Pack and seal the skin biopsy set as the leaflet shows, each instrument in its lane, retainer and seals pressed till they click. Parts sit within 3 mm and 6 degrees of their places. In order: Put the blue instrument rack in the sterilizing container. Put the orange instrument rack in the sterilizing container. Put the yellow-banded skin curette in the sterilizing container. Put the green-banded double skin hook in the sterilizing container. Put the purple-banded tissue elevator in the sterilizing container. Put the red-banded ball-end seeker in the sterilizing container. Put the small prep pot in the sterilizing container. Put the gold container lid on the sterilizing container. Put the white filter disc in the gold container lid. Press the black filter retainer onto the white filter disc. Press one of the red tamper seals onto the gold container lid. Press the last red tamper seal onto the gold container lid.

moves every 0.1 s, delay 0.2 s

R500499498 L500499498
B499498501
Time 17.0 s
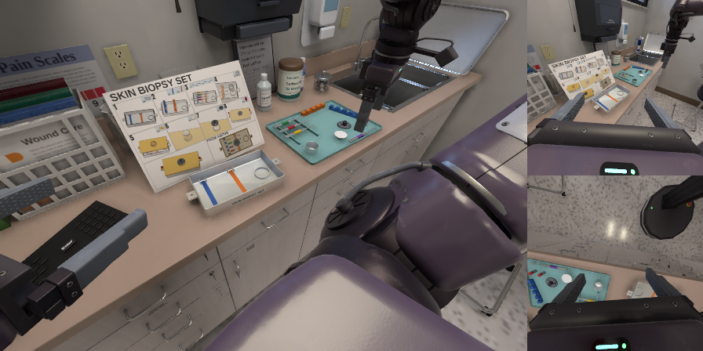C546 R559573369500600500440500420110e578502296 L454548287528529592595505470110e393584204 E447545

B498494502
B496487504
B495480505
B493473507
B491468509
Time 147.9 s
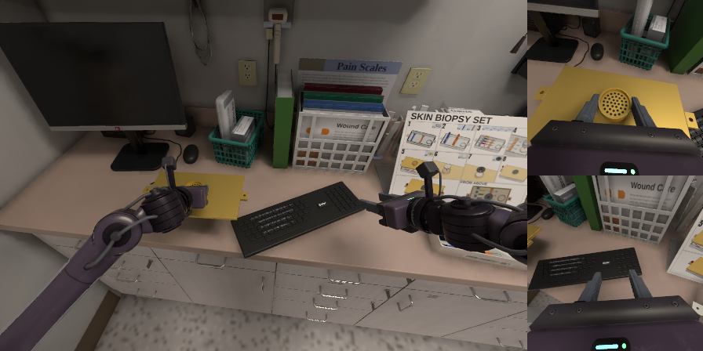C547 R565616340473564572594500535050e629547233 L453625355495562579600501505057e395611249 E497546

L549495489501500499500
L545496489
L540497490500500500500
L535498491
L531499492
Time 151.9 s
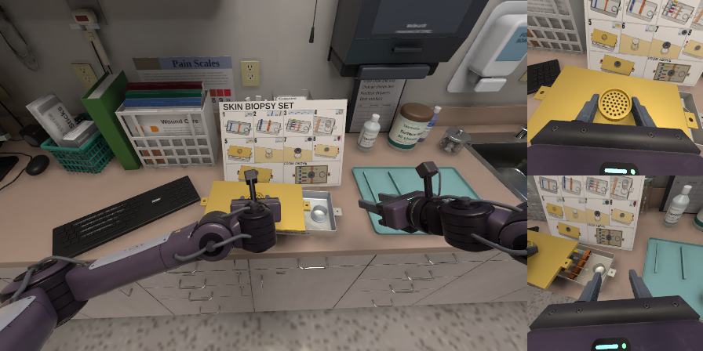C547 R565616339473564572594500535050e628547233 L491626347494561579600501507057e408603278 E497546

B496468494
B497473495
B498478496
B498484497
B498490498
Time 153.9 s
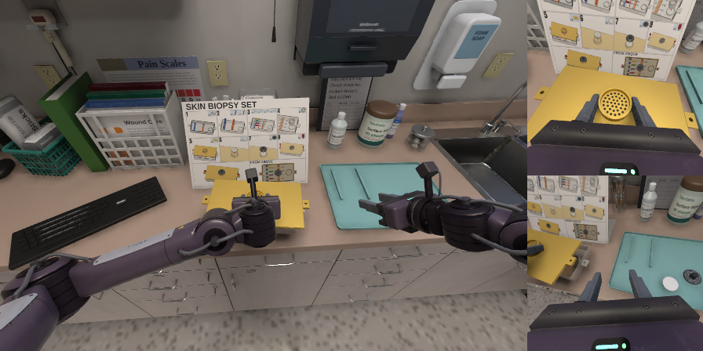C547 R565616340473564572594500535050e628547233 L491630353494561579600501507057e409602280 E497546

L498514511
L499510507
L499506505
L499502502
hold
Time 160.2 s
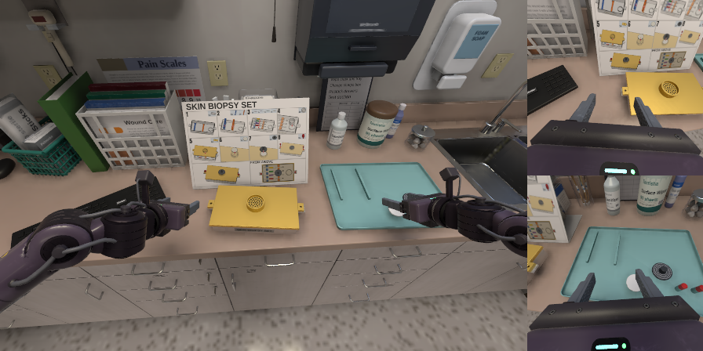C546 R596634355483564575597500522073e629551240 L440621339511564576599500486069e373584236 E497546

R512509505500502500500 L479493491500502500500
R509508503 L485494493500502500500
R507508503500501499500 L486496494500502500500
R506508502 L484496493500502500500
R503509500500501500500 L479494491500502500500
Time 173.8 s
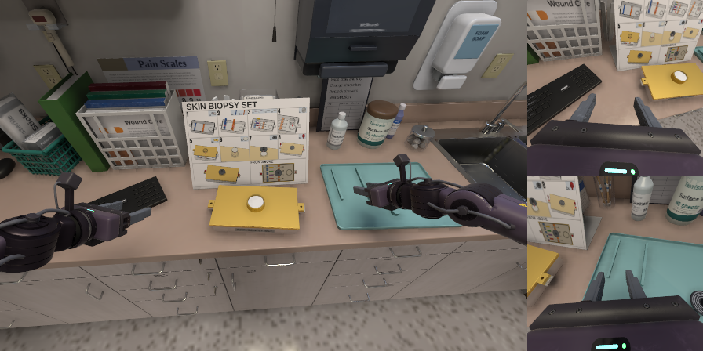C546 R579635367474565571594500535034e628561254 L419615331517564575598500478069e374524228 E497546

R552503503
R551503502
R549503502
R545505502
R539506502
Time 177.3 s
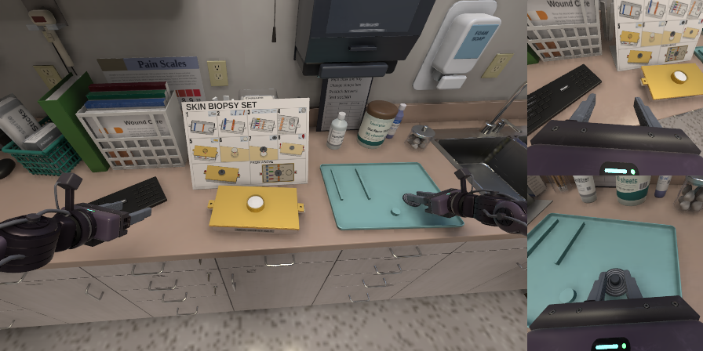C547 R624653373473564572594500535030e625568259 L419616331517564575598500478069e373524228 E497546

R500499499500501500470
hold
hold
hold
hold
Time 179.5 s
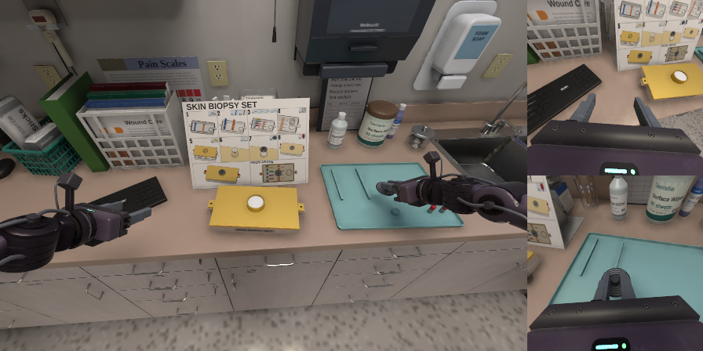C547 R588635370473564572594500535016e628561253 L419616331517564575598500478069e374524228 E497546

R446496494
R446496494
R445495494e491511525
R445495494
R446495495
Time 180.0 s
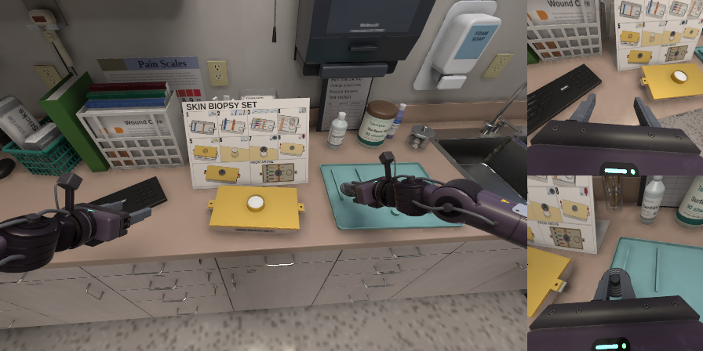C547 R557633367473564572594501535016e624567263 L419615331517564575598500478069e374524228 E497546

R446496494
R446496494
R447496494
R447496494
R449497494
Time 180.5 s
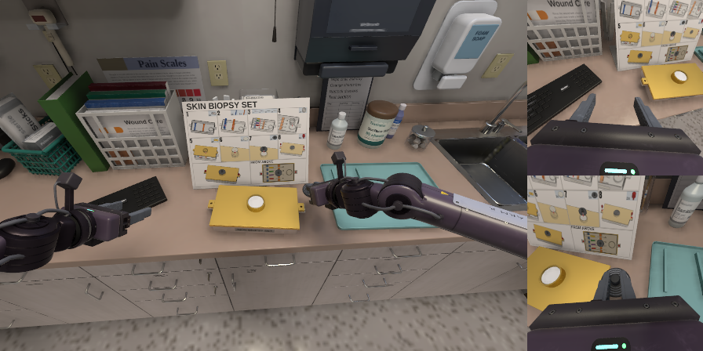C547 R525630363473564572594501535016e614576280 L419615331517564575598500478069e374524228 E497546

R453498495
R457498495
R463499495
R468500495
R474502496
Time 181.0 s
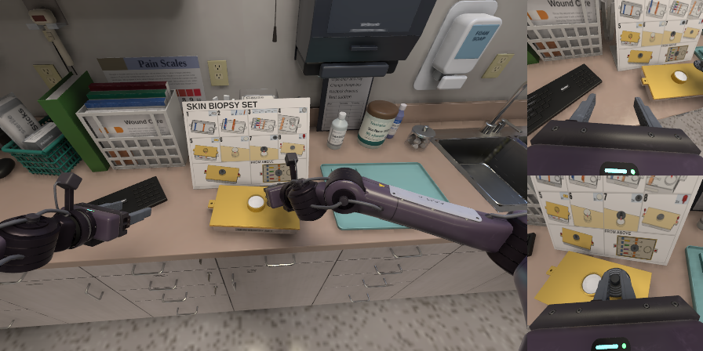C547 R501630361473564572594500535016e597584293 L419615331517564575598500478069e374524228 E497546

R481504497
R490506498
R499508499
hold
hold
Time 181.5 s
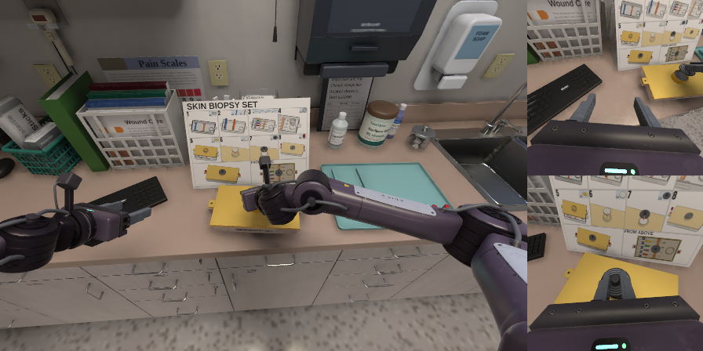C547 R490632360473564572594500535016e589587297 L419615331517564575598500478069e375524228 E497546

hold
hold
R500500499
hold
hold
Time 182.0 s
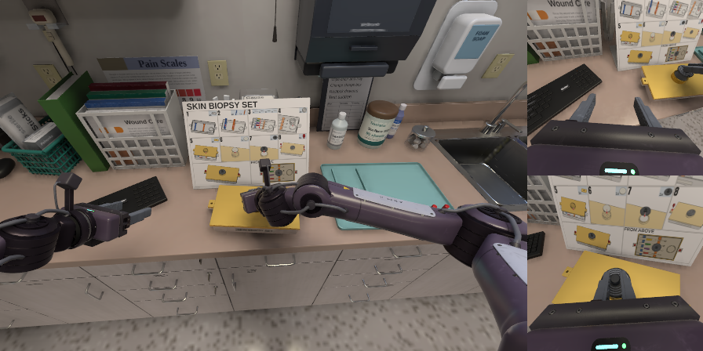C547 R490633360473564572594500535016e589587297 L419615331517564575598500478069e374524228 E497546

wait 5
R502499499
hold
hold
hold
R502501498
R503502498500500499500
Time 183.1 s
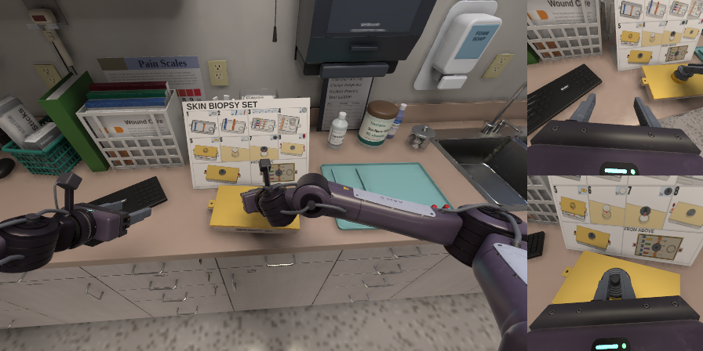C547 R491633360473564572594500535016e589587297 L419615331517564575598500478069e374524228 E497546

R503503498
R502504498
R501505499
R501504499
R501504499
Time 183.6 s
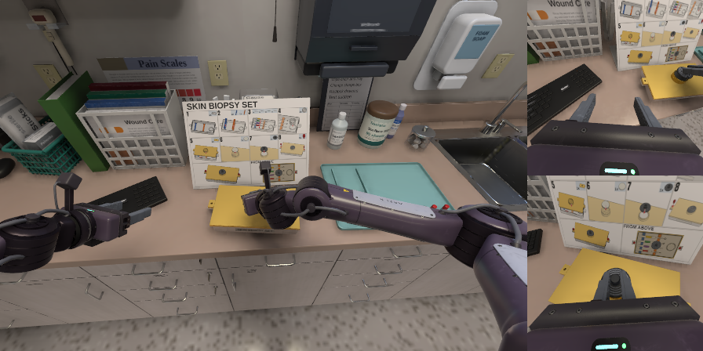C547 R491636359474565572594500535016e590587297 L419615331517564575598500478069e374524228 E497546

R501504499
R501504500
R501504499
R501504499
R502504499
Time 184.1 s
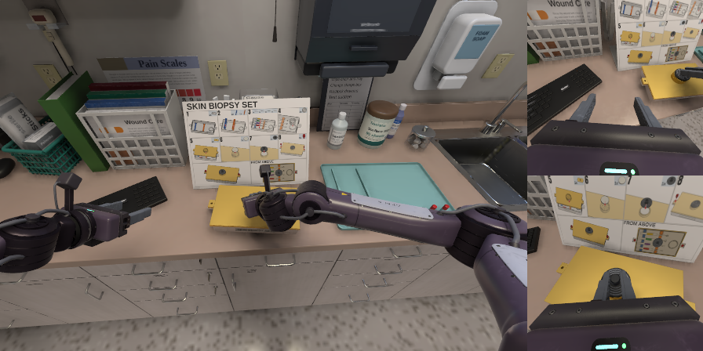C547 R491638360474565572594500535016e590587297 L419615331517564575598500478069e374524228 E497546

R502504499
R502506499
R501508499
R502511499
R502513499
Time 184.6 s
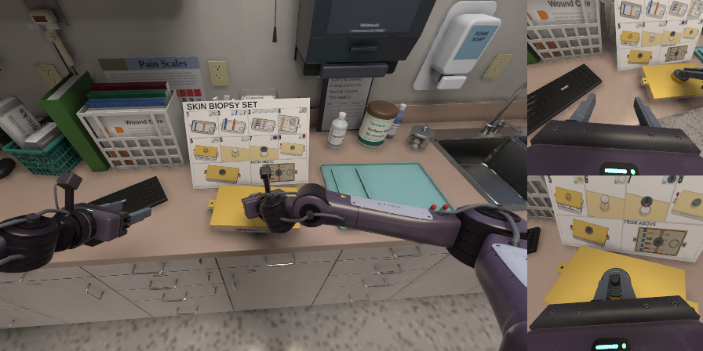C546 R491639360473563573594500535016e590586298 L419615331517564575598500478069e374524229 E497546

R502514499
R502514499
hold
R501500500499500500500
hold
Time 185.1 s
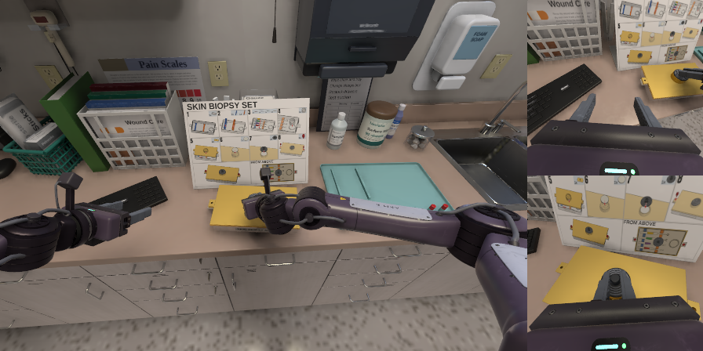C546 R491639361473563573594500535016e590586298 L419615332517564575598500478069e374524229 E497546

hold
R501500499500500500500
hold
hold
R502500498499500499514
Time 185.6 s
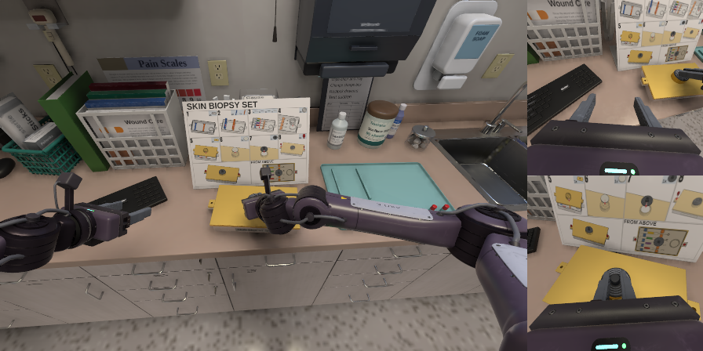C546 R491639360473563573594500535016e590586297 L419615331517564575598500478069e374524228 E497546

hold
hold
hold
hold
hold
hold
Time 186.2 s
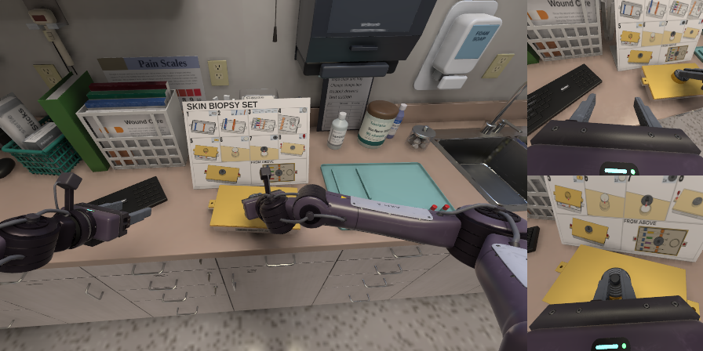C547 R491639360473564572594500535016e590586297 L419615331517564575598500478069e374524228 E497546

hold
hold
hold
R501491499
R504482499
R517480499
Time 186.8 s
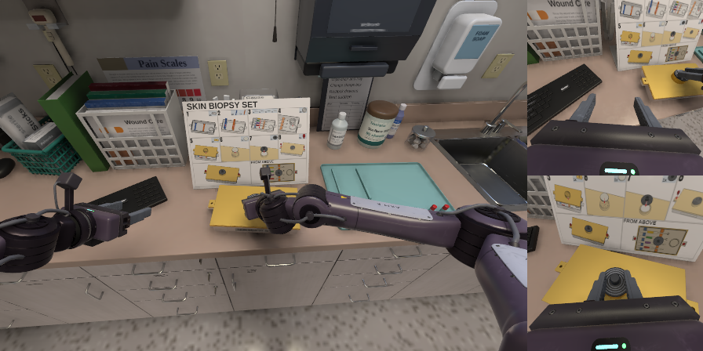C547 R491638359474564572594499535030e590587297 L419615331517564575598500478069e374524228 E497546

R533483499500500500496
R546489499
R554496499
R556499499
R555501498
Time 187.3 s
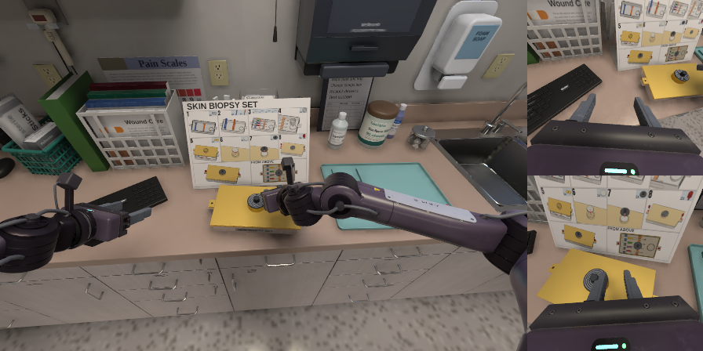C547 R510631360474564572594499535030e605581288 L419615331517564575598500478069e374524228 E497546

R554502498
R555502498
R555502499501500501500
R555502499
R555502498
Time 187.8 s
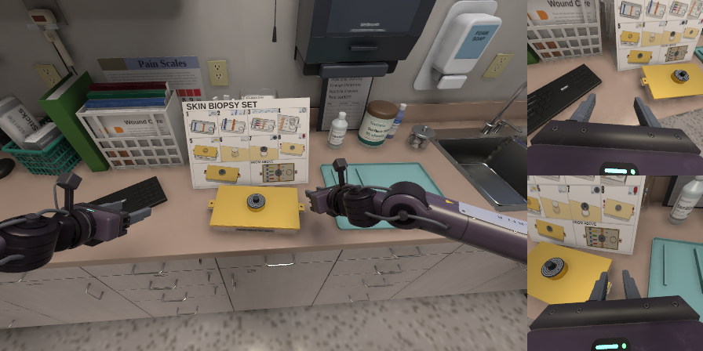C547 R540632360473564572594500535026e622570268 L419615331517564575598500478069e374524228 E497546

R555502499
R555502499
R554501499501500500500
R554502498
R555502498
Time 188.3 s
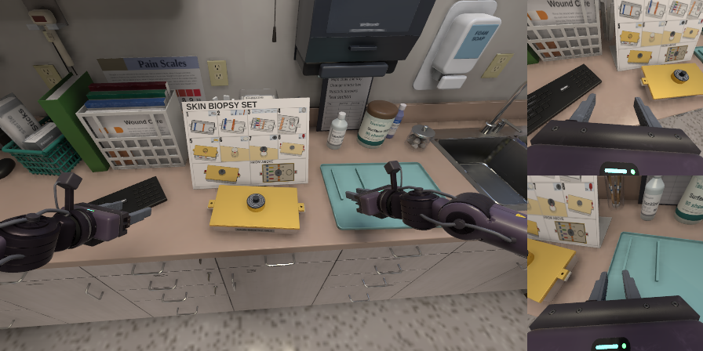C546 R570633360473563573594500535026e628560251 L419615331517564575598500478069e374524228 E497546

R555502498
R554502499
R554502499
R554502498501500500500
R554502498
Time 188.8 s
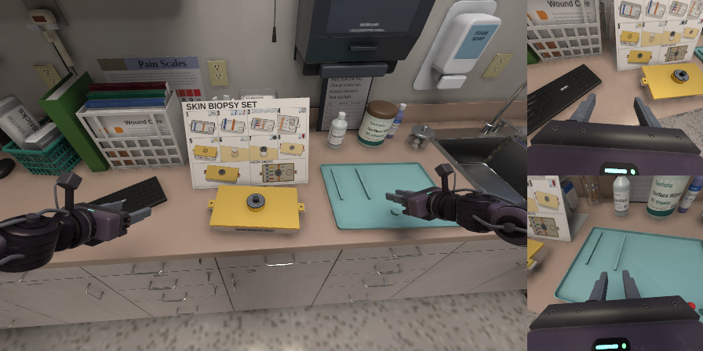C546 R600635360473563573594500535026e629554243 L419615331517564575598500478069e374524228 E497546

R554502498
R551502499
R546503499
R541504499
R537504498
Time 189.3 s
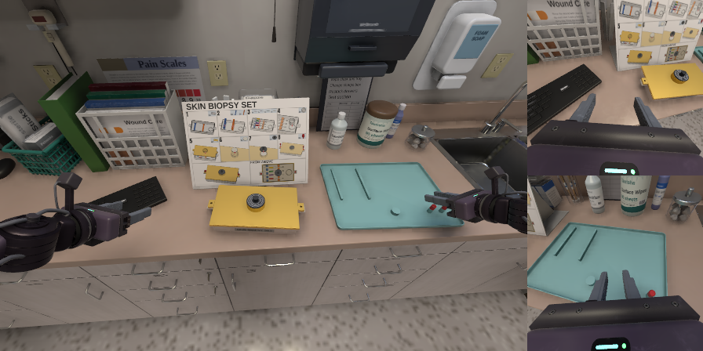C546 R629637360472562573594500535026e629554244 L419615331517564575598500478069e373524228 E497546

R530505498
R523507499
R513509499
R505510499
R501507498
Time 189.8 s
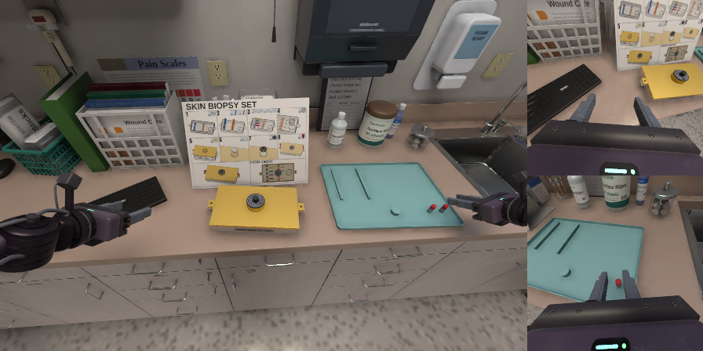C546 R644641360472562573594500535026e628559248 L419615331517564575598500478069e373524228 E497546

hold
hold
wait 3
R498498500
hold
hold
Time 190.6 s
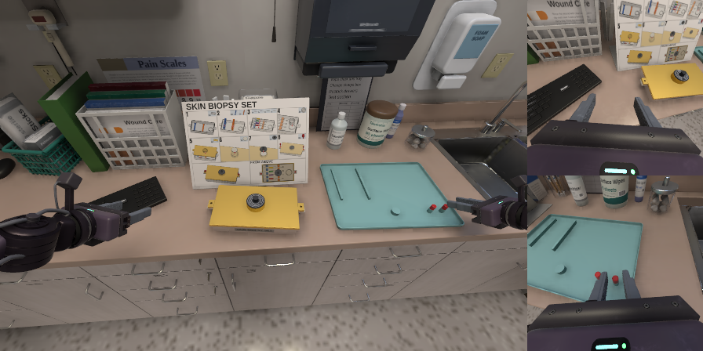C546 R644643360473562573594500535026e628560249 L419615331517564575598500478069e373524228 E497546

R498499499
hold
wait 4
R499505500501500501500
R498511502
R498513503
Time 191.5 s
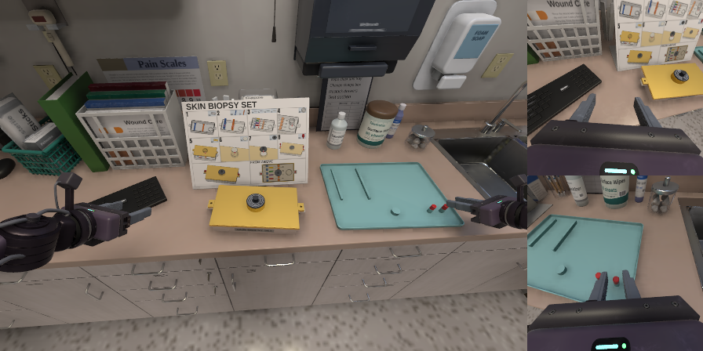C546 R644643360473562574594500535026e628560250 L419615331517564575598500478069e373524228 E497546

R498512503
R498509502
R498506501
R499502500
hold
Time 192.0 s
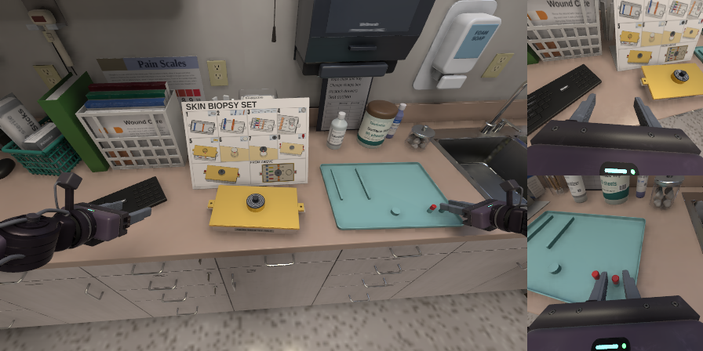C547 R643650362472561574594501535026e627565253 L419615331517564575598500478069e373524228 E497546

hold
R499498499500501500474
hold
hold
hold
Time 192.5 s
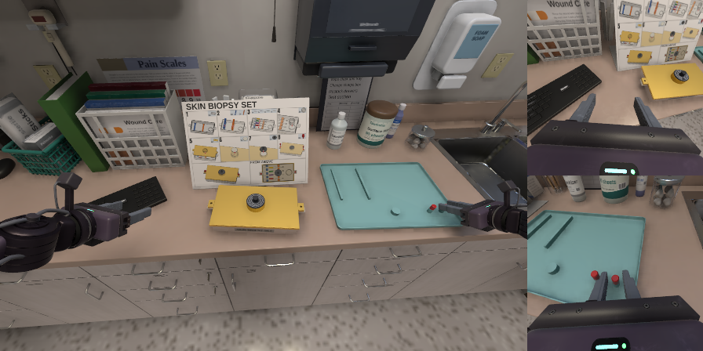C546 R643650362473561574594501534026e627565253 L419615331517564575598500478069e373524228 E497546

hold
hold
R499499499
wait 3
R499489499
R499478499
R500465498
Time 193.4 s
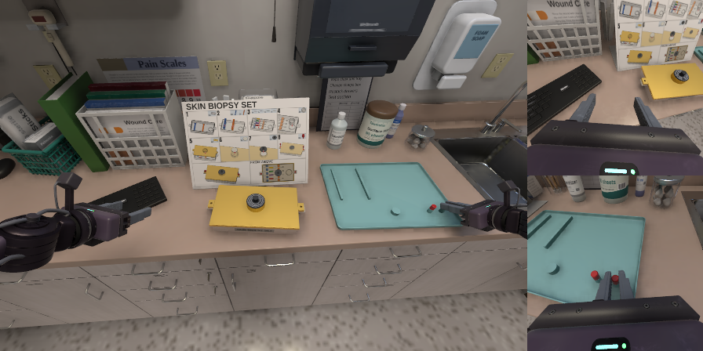C546 R643650362473562574594501534012e627564253 L419615331517564575598500478069e373524228 E497546

R497457498
R487459498500499500500
R474468499
R461480500500498500500
R451489500
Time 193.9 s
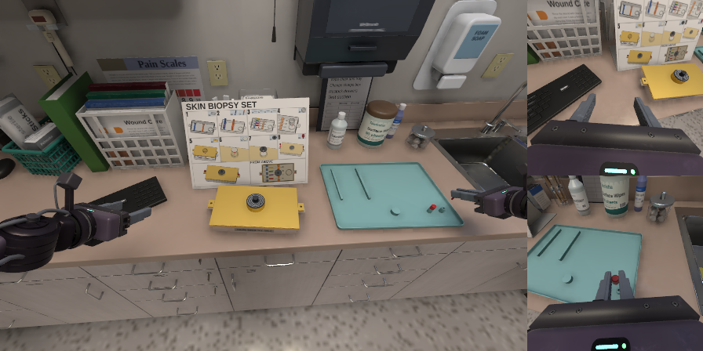C546 R640631362473561574594500535012e629554244 L419615331517564575598500478069e373524228 E497546

R446494500
R445496499501499500500
R445497499501498500500
R445498499500498501500
R445499499500498501500
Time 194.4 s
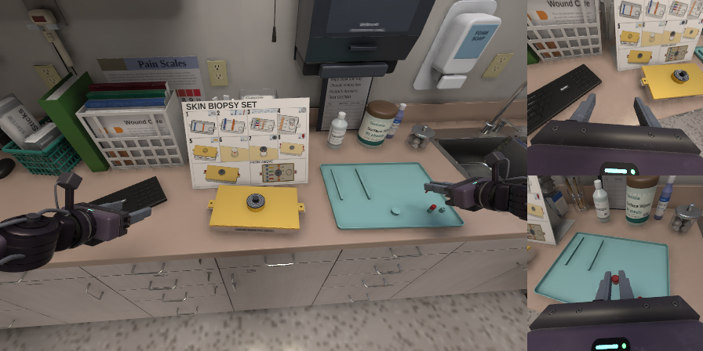C546 R612626362471561574593500537012e629551241 L419615331517564575598500478069e374524228 E497546

R446499499500498500500
R446499499
R445499499500498500500
R446499499
R446499499500499500500
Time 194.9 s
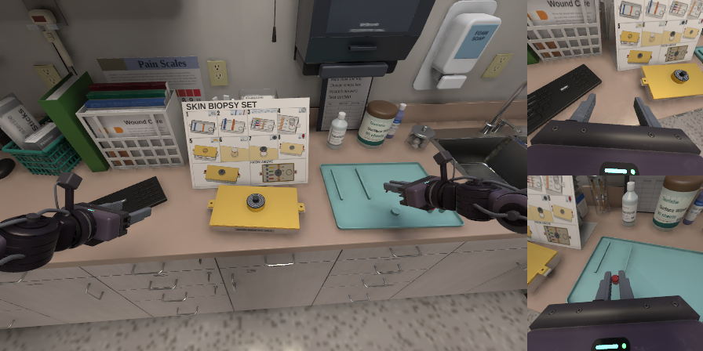C546 R582626362469561573592500540012e629555246 L419615331517564575598500478069e374524228 E497546

R446499499500498500500
R446498499e493519527
R446498499500499500500e491518530
R446499500500498500500
R446500499500498500500
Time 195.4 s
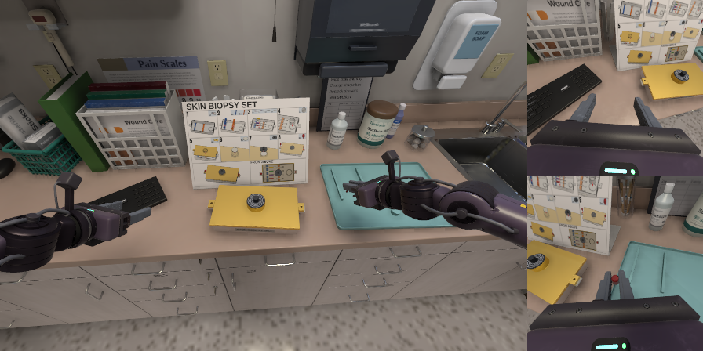C546 R553626361467561572591500542012e626565259 L419615331517564575598500478069e374524228 E497546

R447499499
R447499499500499500500
R447499499500498500500
R447499499500498500500
R446498499
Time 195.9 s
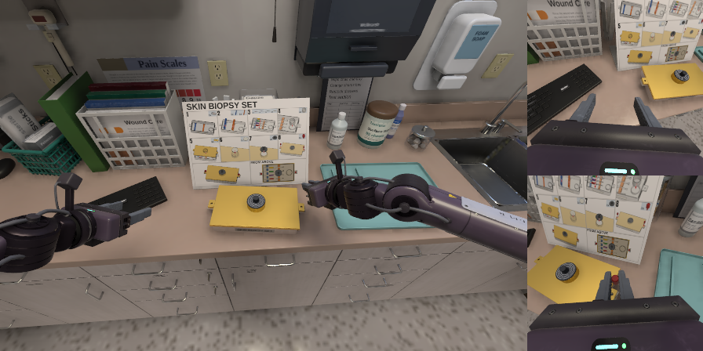C547 R523626361465561571589500545012e615578277 L419615331517564575598500478069e374524228 E497546

R446499499500499500500
R447499498500498500500e461513531
R448499498
R448499499
R448501499500498500500
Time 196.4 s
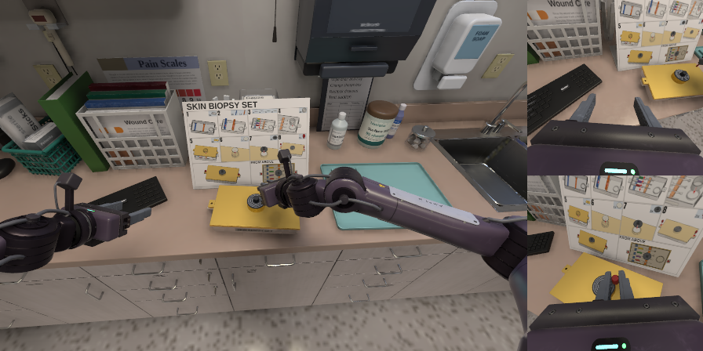C547 R493626361463561569588500547012e594586294 L419615331517564575598500478069e374524228 E497546

R450501499
R454502499
R459504498501499501500
R466507498
R473509499
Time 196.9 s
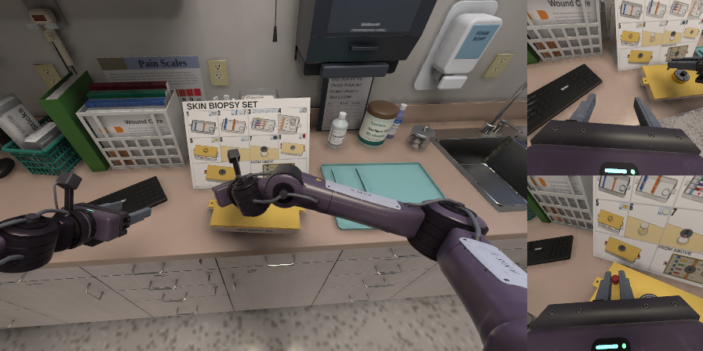C547 R466627361461562569587500549012e571590303 L419615331517564575598500478069e375524228 E497546

R484512499500499500500
R493515499
R499514499
R501510499
R502505499
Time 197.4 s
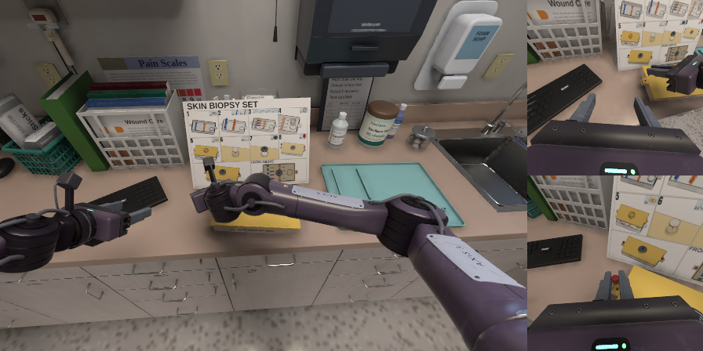C547 R455634361461561568586500550012e563590304 L419615331517564575598500478069e375524228 E497546

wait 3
R501499499
hold
R502499499
hold
hold
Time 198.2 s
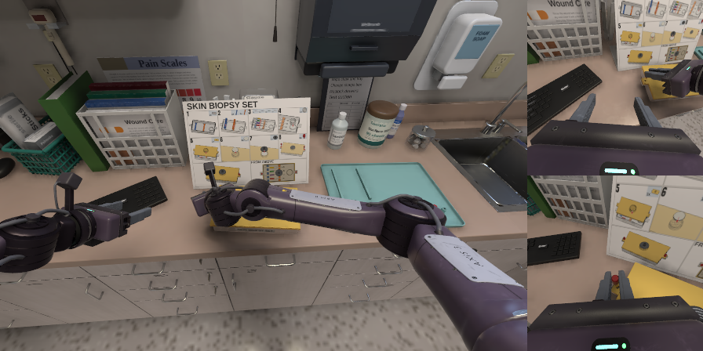C547 R455636361460561568586500550012e563590304 L419615331517564575598500478069e375524228 E497546

R502499499
hold
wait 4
R501501499
R501503499
R501505499
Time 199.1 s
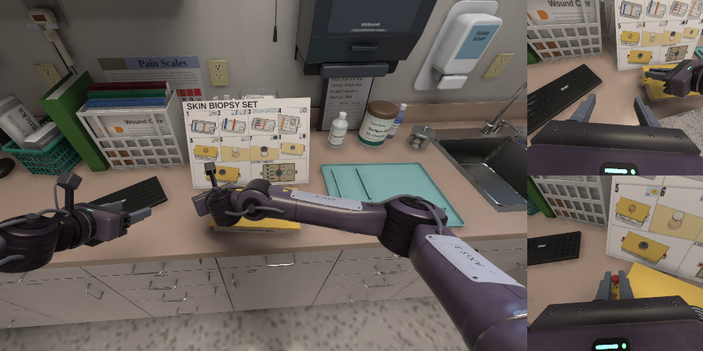C547 R455637361460561568586500550012e564590304 L419615331517564575598500478069e375524228 E497546

R501505499
R501504499
R501503498
R501504498
R501504499
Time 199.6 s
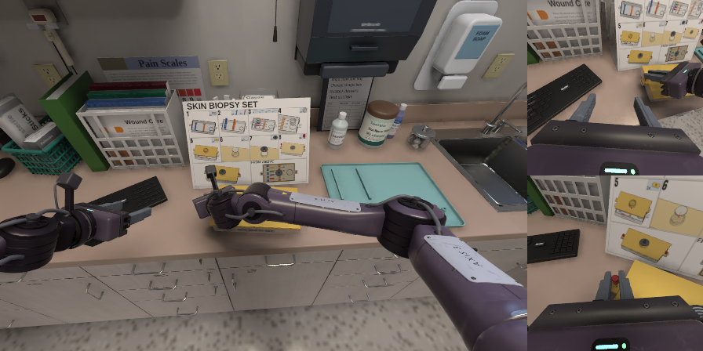C547 R455639361460561568586500550012e563590304 L419615331517564575598500478069e375524228 E497546

R501504499
R501504499
R501504499
R501504499
R501504499
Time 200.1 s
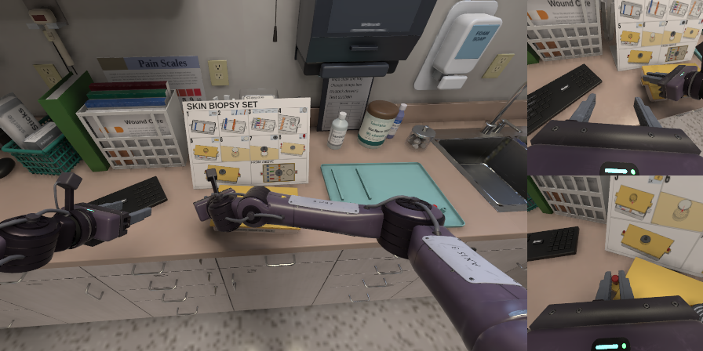C547 R455642361460561568586500550012e563591304 L419615331517564575598500478069e375524228 E497546

R501504499
R501505499
R501505499
R501507499499500500500
R501509499
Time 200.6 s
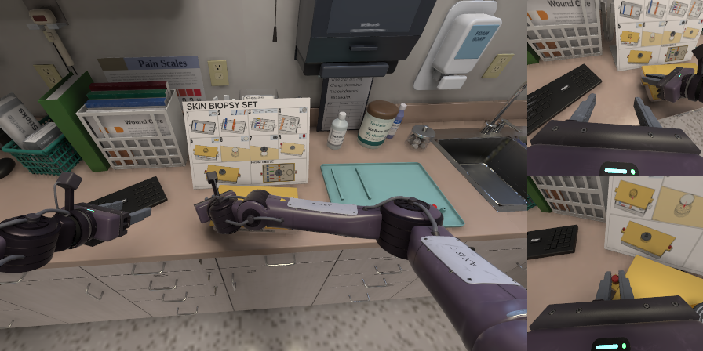C546 R455644361460560569587500550012e562591304 L419615331517564575598500478069e374524228 E497546

R500510500
R500500500500500500500
hold
hold
R500500500500500500500
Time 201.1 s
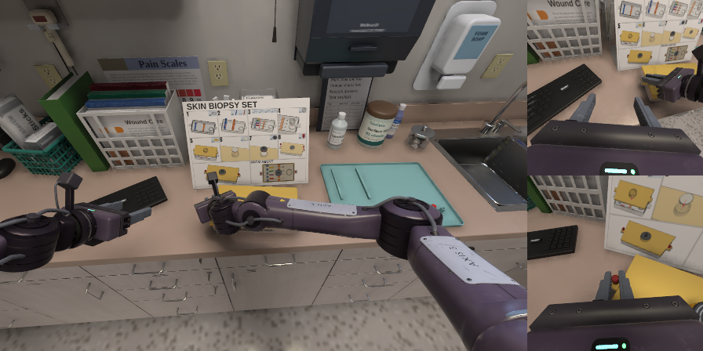C546 R455644361460561569587500550012e562591304 L419615331517564575598500478069e374524228 E497546

hold
hold
R501499499
hold
hold
hold
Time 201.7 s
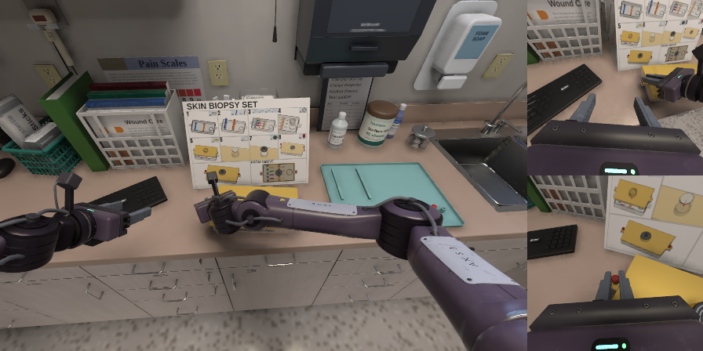C547 R455644361461561569587500550012e563591304 L419615331517564575598500478069e374524228 E497546

R501499499500500500514
hold
hold
hold
hold
R501499499
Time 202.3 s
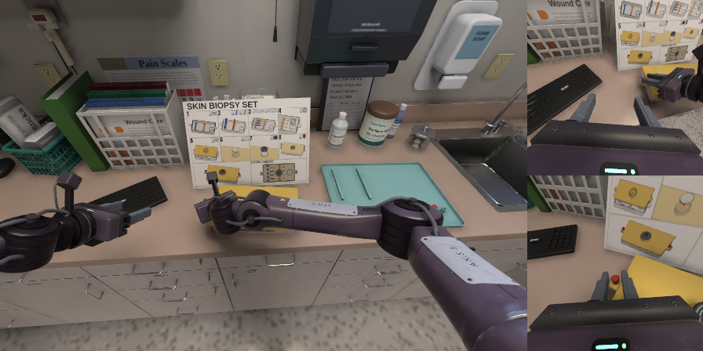C547 R455644361461561569587500550026e563591304 L419615331517564575598500478069e375524228 E497546

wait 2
R501495499
R501490500500499500500
R501485500
R504481499
R516478499500501500500
